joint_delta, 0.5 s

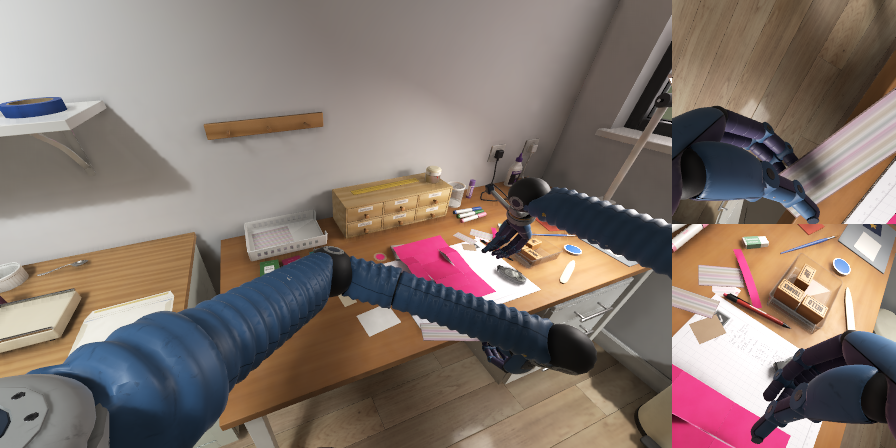R joints 84 29 -88 79 -115 79 -75, 887 -95 119, -8 40 -91, 64 -68 -36, 20, tips 15 24 144, 23 59 143, 6 59 142, -10 60 137. L joints 68 6 -93 93 -140 99 117, 668 -128 0, 79 45 -42, 36 21 91, 28, tips 15 -20 145, 23 -63 142, 6 -63 142, -10 -64 138. Torso joints 353. Camera 98 37 676, 73 37 -57, 44 -90 -2

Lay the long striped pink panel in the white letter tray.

R499499500500499500500501t500499499i500500500m500500500r500500500 L530464475438572523637499t500500500i500500500 T501
